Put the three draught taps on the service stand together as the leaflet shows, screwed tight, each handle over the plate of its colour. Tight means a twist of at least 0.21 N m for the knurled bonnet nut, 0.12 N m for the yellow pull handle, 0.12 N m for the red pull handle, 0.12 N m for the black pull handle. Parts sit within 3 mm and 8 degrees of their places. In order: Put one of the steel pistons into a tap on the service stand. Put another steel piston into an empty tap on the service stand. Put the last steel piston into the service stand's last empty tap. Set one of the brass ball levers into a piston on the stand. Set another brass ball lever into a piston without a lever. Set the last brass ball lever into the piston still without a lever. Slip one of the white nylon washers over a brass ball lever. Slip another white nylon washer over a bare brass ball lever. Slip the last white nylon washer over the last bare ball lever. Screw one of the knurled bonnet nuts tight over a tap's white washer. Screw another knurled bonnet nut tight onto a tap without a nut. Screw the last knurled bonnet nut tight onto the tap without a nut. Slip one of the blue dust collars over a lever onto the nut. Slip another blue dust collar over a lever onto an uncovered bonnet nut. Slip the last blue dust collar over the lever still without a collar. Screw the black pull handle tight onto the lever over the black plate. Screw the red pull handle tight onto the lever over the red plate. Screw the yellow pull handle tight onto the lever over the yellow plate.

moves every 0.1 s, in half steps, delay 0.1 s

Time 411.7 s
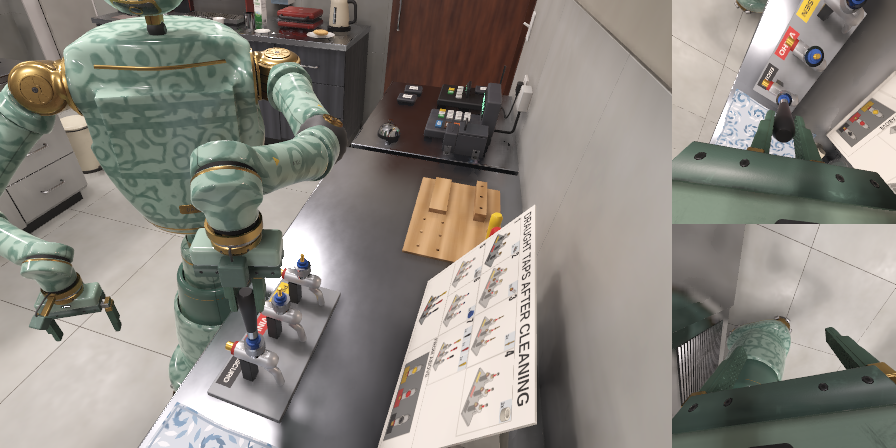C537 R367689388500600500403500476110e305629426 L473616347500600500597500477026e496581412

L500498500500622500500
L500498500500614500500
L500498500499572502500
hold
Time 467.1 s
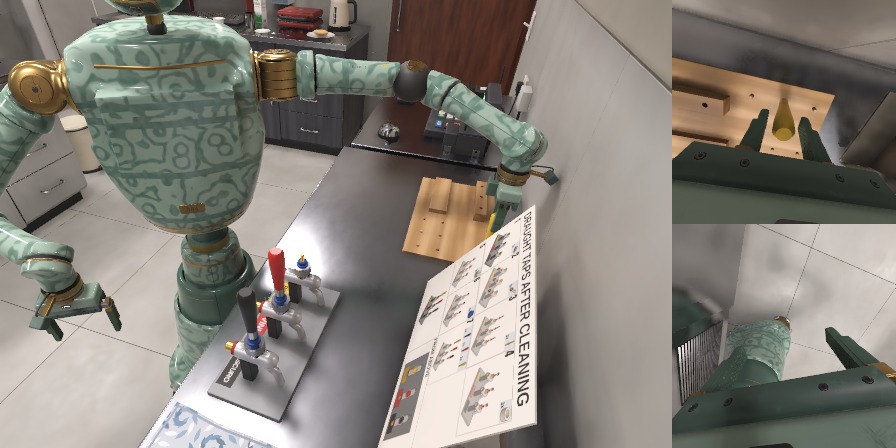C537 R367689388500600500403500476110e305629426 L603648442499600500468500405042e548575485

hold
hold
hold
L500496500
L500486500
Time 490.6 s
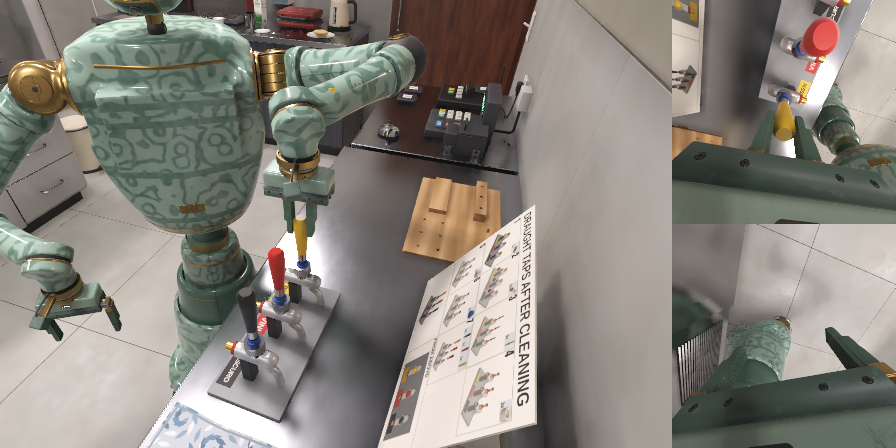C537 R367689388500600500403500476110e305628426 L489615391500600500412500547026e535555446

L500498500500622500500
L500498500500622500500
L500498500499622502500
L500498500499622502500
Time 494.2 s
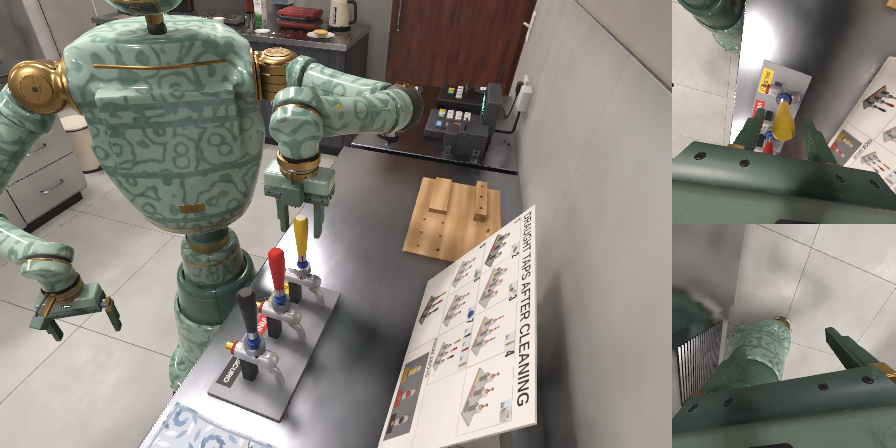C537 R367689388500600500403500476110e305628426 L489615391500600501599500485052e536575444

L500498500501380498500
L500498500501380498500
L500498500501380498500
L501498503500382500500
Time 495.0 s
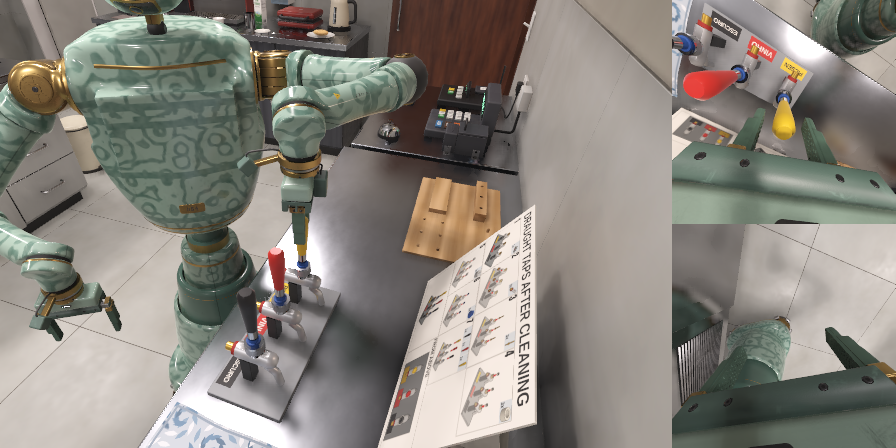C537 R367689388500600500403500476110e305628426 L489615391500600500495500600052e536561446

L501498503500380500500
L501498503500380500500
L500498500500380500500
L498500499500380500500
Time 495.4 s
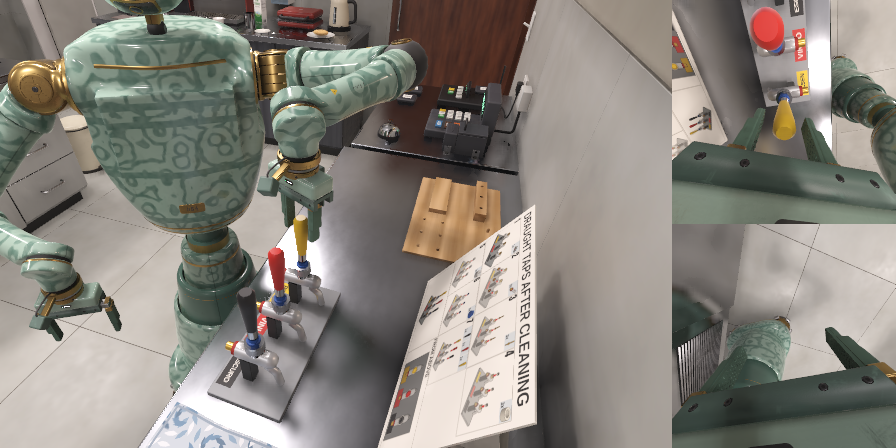C537 R367689388500600500403500476110e305628426 L489615392500600500419500559052e535555446

L500500500500380500500
L499498502500382500500
L499498502500382500500
L499498502500380500500
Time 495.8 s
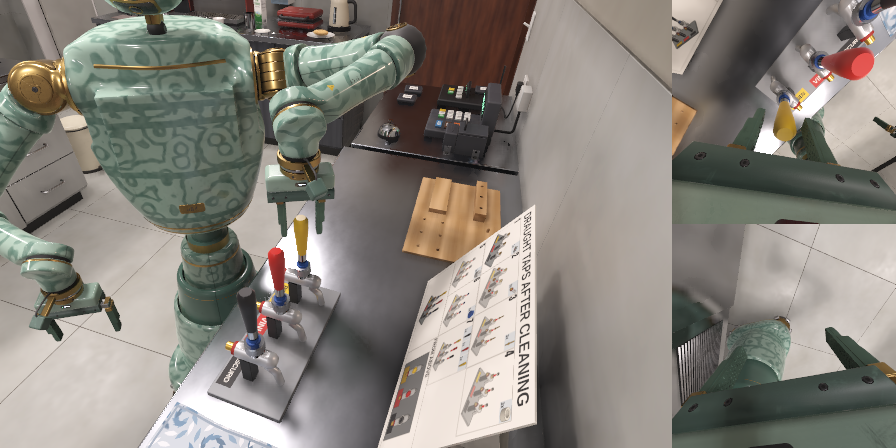C537 R367689388500600500403500476110e305628426 L489615392500600500406500465052e533547447

L502498501500380500500
L502500501500380500500
L500500500500406500500
L500498500500454500500
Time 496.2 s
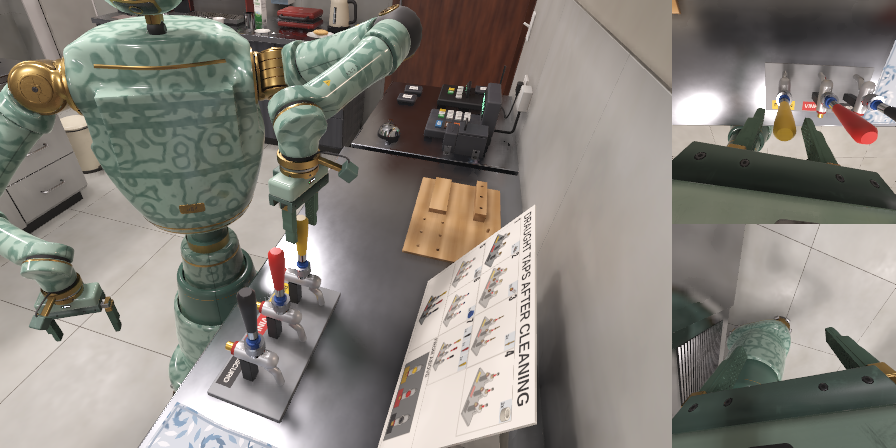C537 R367689388500600500403500476110e305628426 L489616392500600500467500406052e529540447

hold
hold
hold
L499500502500502500467
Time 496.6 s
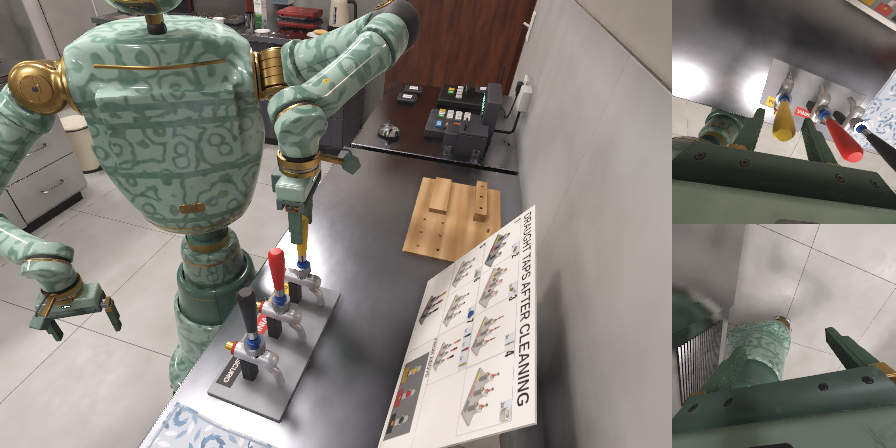C537 R367689388500600500403500476110e305628426 L489615391500600500477500403052e529540447

hold
L499498502500500500500
hold
hold
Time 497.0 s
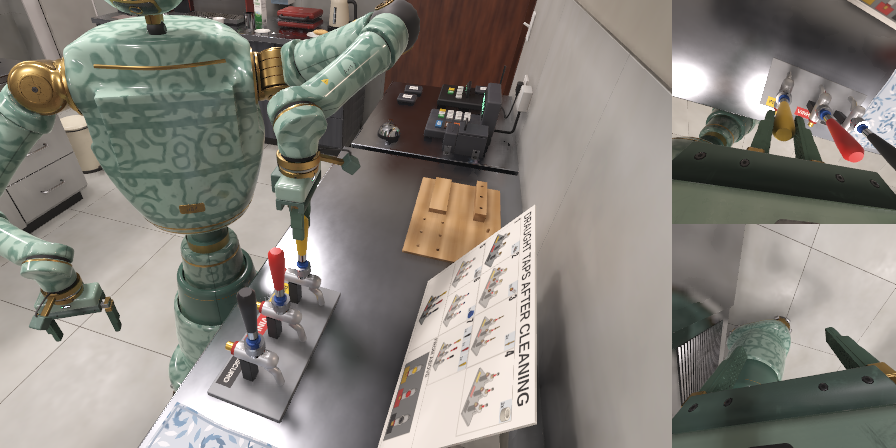C537 R367689388500600500403500476110e305628426 L489615391500600500477500403026e529540447

L499498502500500500491
L499498502500526500500
L499498502500574500500
L499498502499608502500
L499498502501618503500
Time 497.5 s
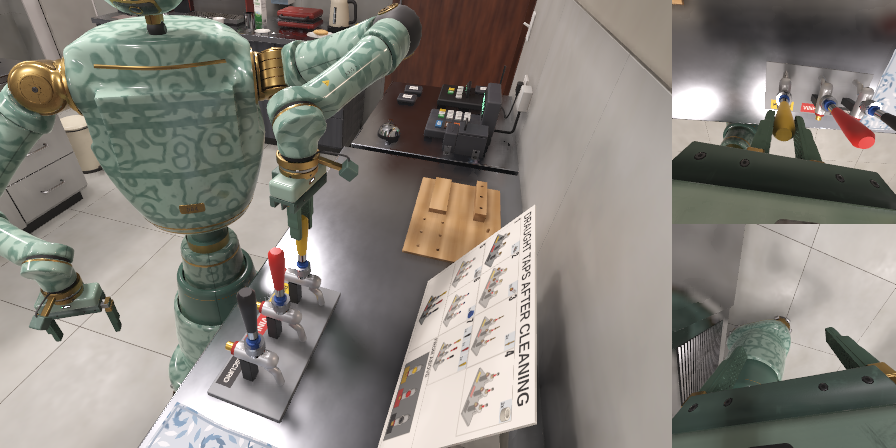C537 R367689388500600500403500476110e305628426 L489615391500600500445500416026e530542447

L499498502502620501500
L499498502499620502500
L501498503499620502500
L501498503500620500500
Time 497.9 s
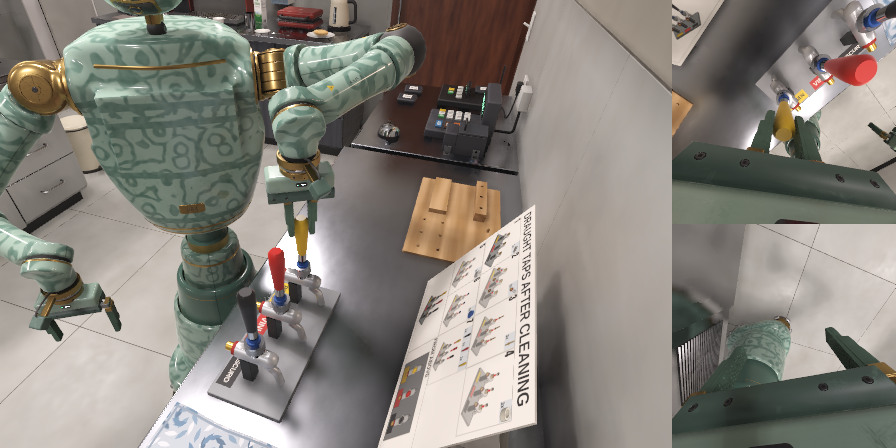C537 R367689388500600500403500476110e305628426 L489615391500600500400500501026e534551447

L501498503500620500500
L501498503499620502500
L501498503501620503500
L501498503502620501500
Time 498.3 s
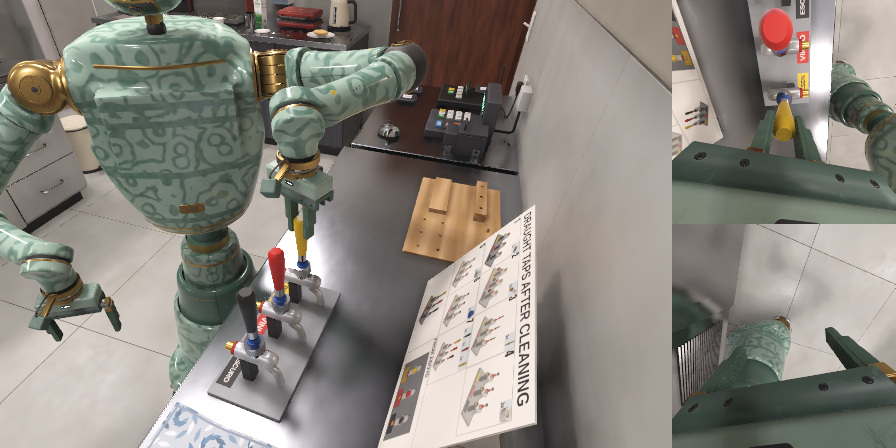C537 R367689388500600500403500476110e305628426 L489615391500600500429500570026e535557446

L501498503500618500500
L501498503499618502500
L501498503501620503500
L501498503500620500500
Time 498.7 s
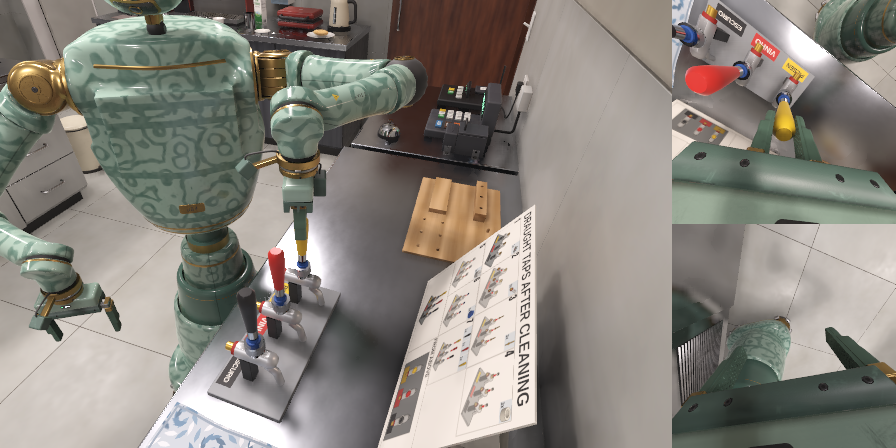C537 R367689388500600500403500476110e305628426 L489615391500600500520500598026e537565445

L502498501500620500500
L502498501499620502500
L502498501499620502500
L500498500499620502500
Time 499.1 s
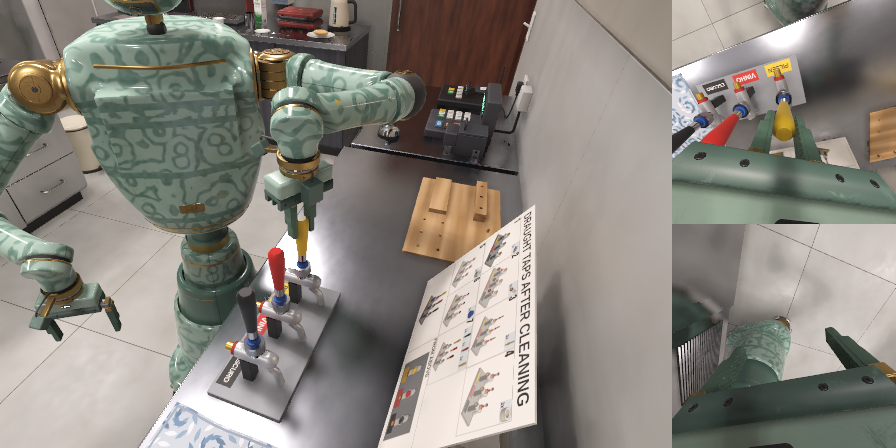C537 R367689388500600500403500476110e305628426 L489615392500600500582500557026e537570445

L500498500499620502500
L500498500499620502500
L500498500499620502500
L499498502499622502500
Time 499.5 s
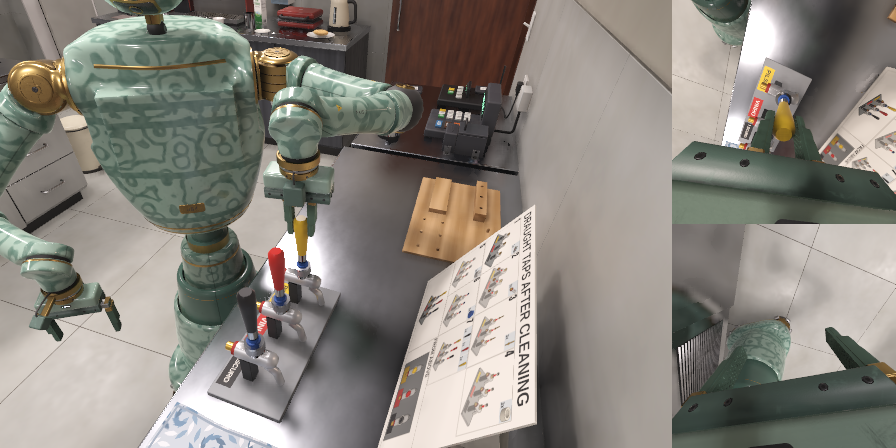C537 R367689388500600500403500476110e305628426 L489615391500600500593500462027e536578443

L501500503499622502500
L499500502501624503500
L499500502502596501500
L497500501502550501500
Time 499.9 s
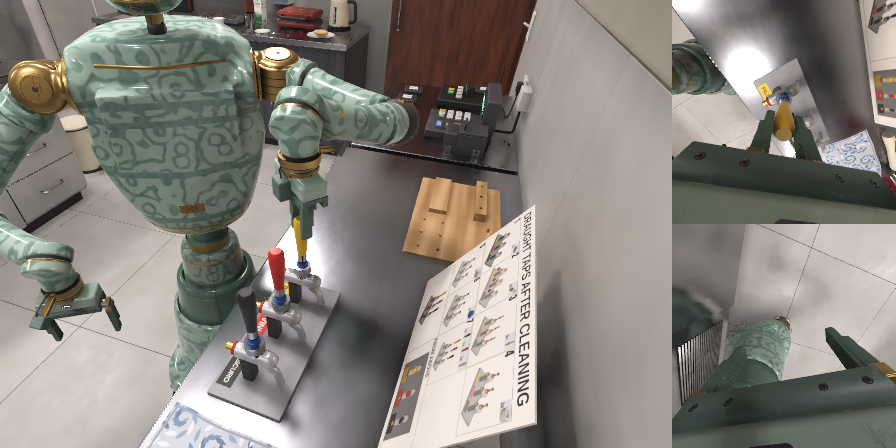C537 R367689388500600500403500476110e305628426 L489615391500600500542500409026e535583442

hold
hold
L499500502500502500515
hold
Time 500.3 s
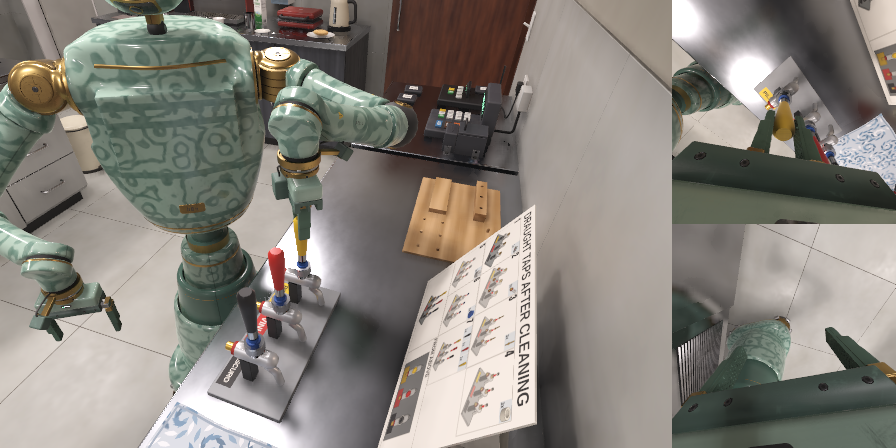C537 R367689388500600500403500476110e305628426 L489615391500600500531500405031e534584442

hold
hold
L500496500
L500482500
L499462502
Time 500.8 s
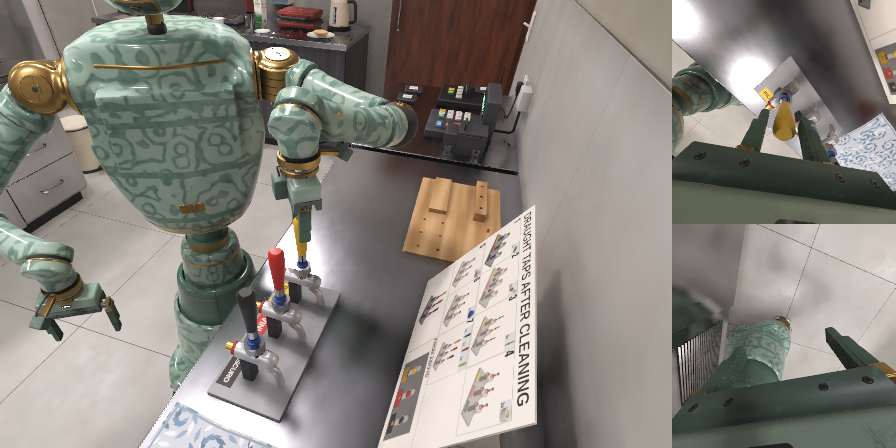C537 R367689388500600500403500476110e305629426 L489615391500600500530500405041e534583442

L495438504500496500500
L487424506500492500540e500426496
L472436511500482500540
L458462517500470500540
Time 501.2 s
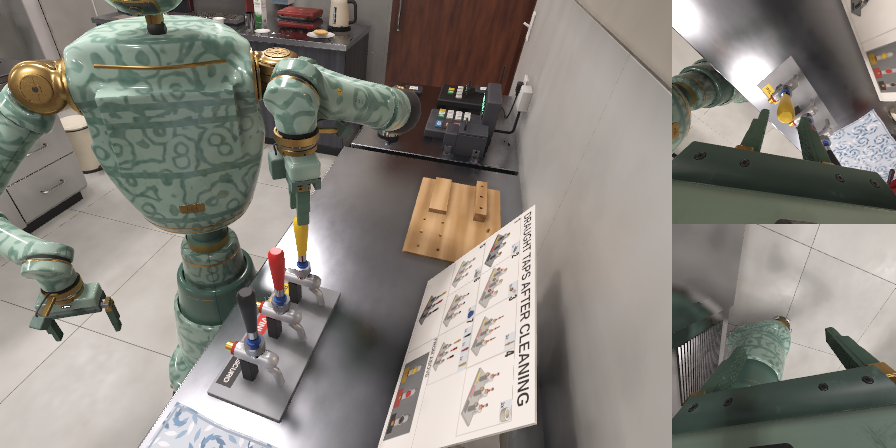C537 R367689388500600500403500476110e305629426 L488604392500600500532500405043e534573441

L448482520500464500537
L447492522500464500500
L447496522500464500500
L448496520502466501500
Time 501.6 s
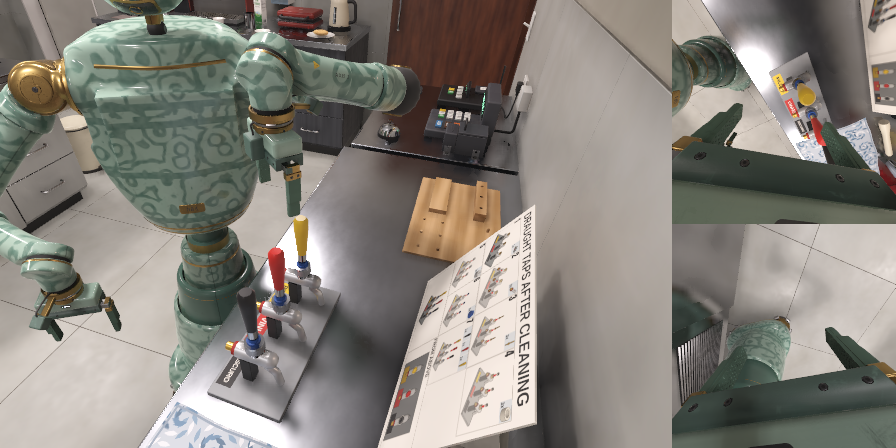C537 R367689388500600500403500476110e305629426 L477598396500600500557500418110e531563437

L458496517502472501500
L470496512499478502500
L482498508499488502500
hold
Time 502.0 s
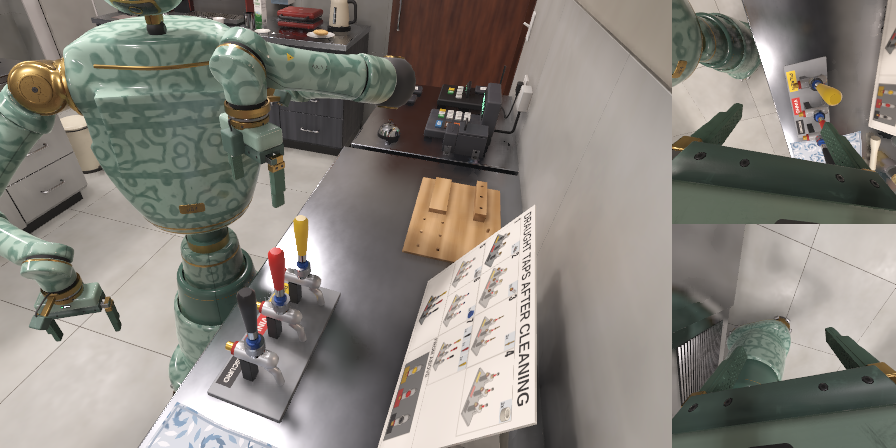C537 R367689388500600500403500476110e305629426 L469598399500600500571500429110e528560435

hold
hold
hold
hold
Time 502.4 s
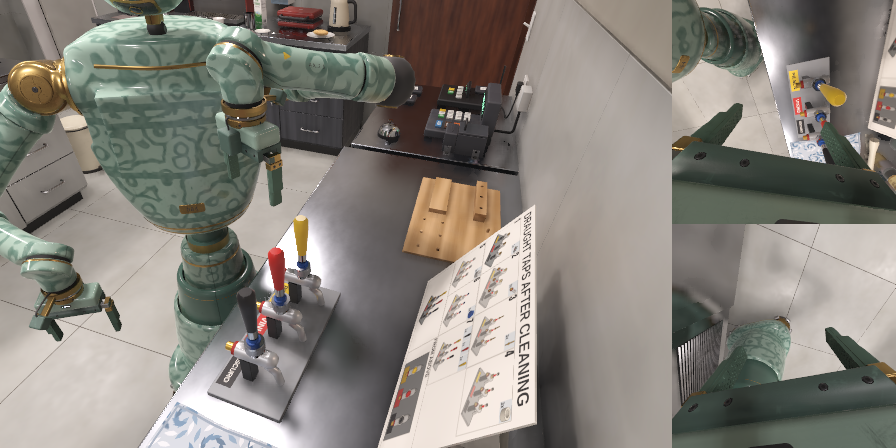C537 R367689388500600500403500476110e305629426 L468598399500600500572500431110e528560435

hold
hold
hold
hold
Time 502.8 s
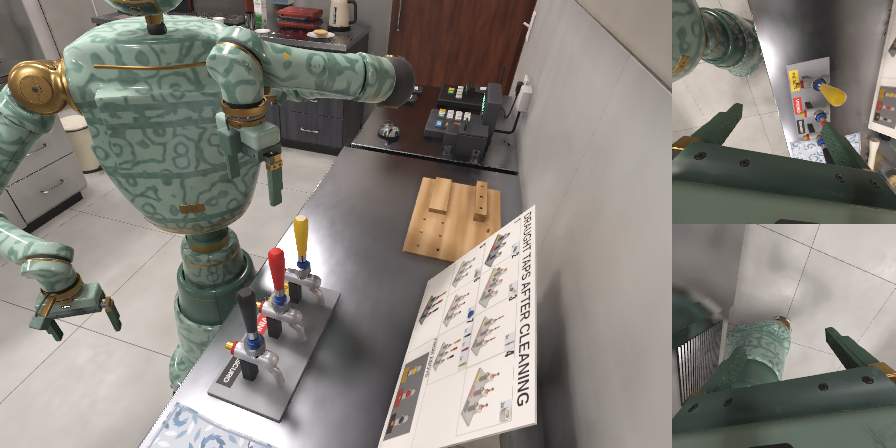C537 R367689388500600500403500476110e305629426 L468598399500600500572500430110e528560435

done
